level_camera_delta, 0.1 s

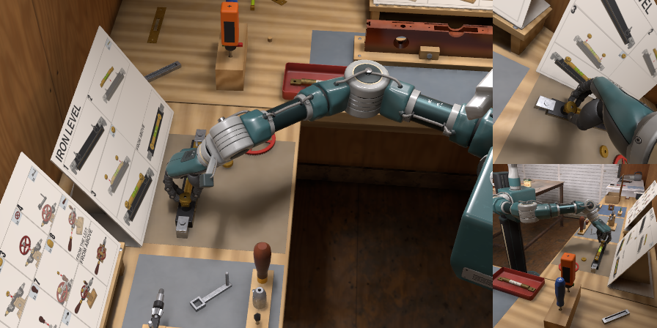R -153 1367 1163, -1 100 0, -95 -1 30, 17, tips 12 30 124, 25 63 125, 6 61 124, -10 43 56, -22 42 51. Base. Camera 1426, -1 74 68, 100 1 0

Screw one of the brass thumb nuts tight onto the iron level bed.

R500501496500506500487t501503499i499499500m500500500r500499500l500500500 B500500500
